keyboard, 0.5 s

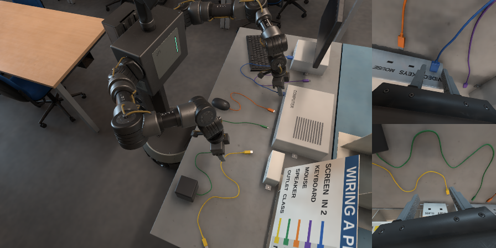R 71 876 403, 26 97 -1, 6 0 100, 75. L 412 954 766, 32 94 -13, 38 0 93, 39. Base. Camera 1868, -8 85 52, 100 10 0

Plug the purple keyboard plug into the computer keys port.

R> x1 L> d32 r59 w46 k1 q6 l3
